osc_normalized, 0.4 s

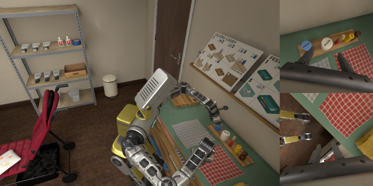R 429 -77 172, -3 15 -99, 98 18 0, 34. L 546 319 153, 56 11 -82, 21 -98 0, 75. Base. Camera 329 -710 1093, -32 73 -60, 91 41 0

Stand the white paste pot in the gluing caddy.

[0.000, 0.000, 0.000, 0.000, 0.000, 0.000, 0.38, 0.163, -0.007, -0.269, 0.029, -0.053, 0.274, -0.36, 0.003, 0.000, 0.001]
